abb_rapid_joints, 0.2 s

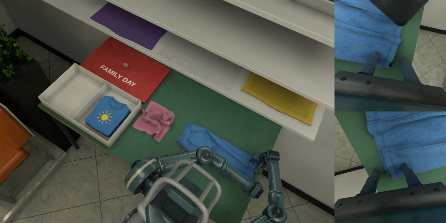R joints 87 18 -99 54 -84 72 21, 621 -126 16, 9 11 -99, -24 97 9, 57. L joints 86 -23 -105 55 70 -83 -85, 487 -159 17, 39 17 -90, 24 -97 -8, 55. Torso joints 319. Base. Camera -128 -40 1420, 37 32 -87, 72 -69 5
T_ROB_R: MoveAbsJ [86.6,18.0,-99.0,53.6,-84.2,71.9,21.3], vmax, fine, tool0;
T_ROB_R: g_MoveTo 56.8;
T_ROB_L: MoveAbsJ [86.1,-23.4,-104.7,54.8,69.8,-83.2,-84.8], vmax, fine, tool0;
T_ROB_L: g_MoveTo 54.6;
Set_torso [319.2];
Set_base [0.0,0.0,0.0];

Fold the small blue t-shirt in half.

T_ROB_R: MoveAbsJ [86.3,17.8,-99.1,53.2,-84.2,71.8,21.0], vmax, fine, tool0;
T_ROB_L: MoveAbsJ [85.6,-23.7,-104.9,54.1,69.8,-83.0,-85.2], vmax, fine, tool0;
Set_base [0.0,0.1,0.0];
